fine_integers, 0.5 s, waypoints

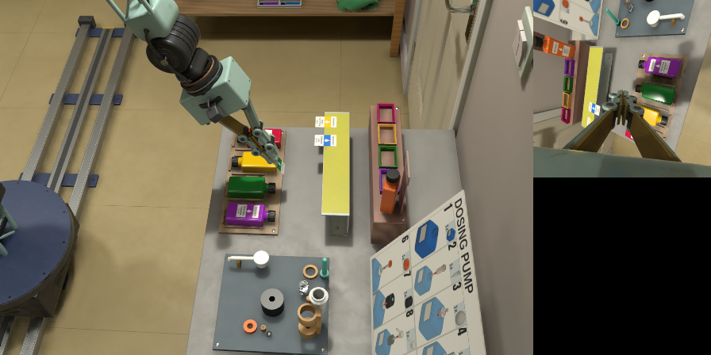R 946 -113 126, 49 -6 -87, -87 -3 -49, 0. Camera 1080 -990 1204, -10 60 -80, 99 8 -6
94579,-11312,12559,-19741,19442,-5834,0

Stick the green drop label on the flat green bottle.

90058,-13030,9789,-20677,20693,-3024,0
